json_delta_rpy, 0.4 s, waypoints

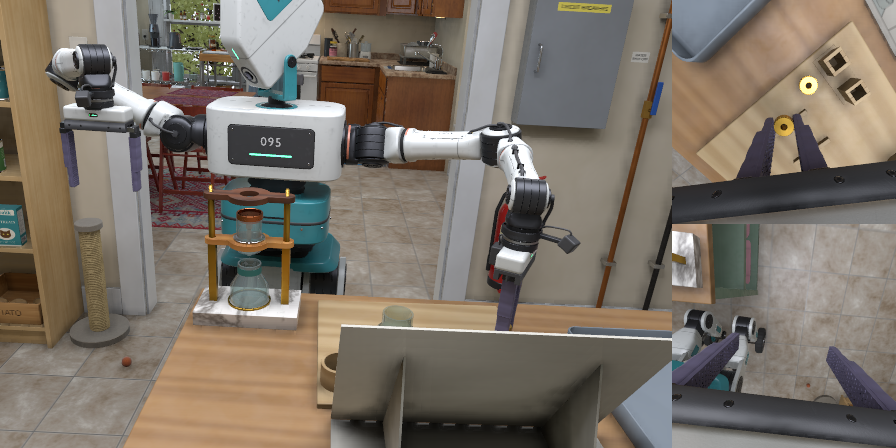R 279 -340 232, 0 0 -100, 0 -100 0, 128. L 477 507 68, 0 0 -100, 90 -44 0, 27. Base. Camera 1418 216 608, -93 -4 -36, -6 100 5

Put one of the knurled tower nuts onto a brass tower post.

{"right": {"position": {"x": 0.2, "y": -0.3, "z": -0.2}}, "left": {"position": {"x": 7.0, "y": -119.7, "z": 90.2}, "rotation": {"roll": 0.1, "pitch": 0.3, "yaw": 1.0}, "grip": 0.12}}
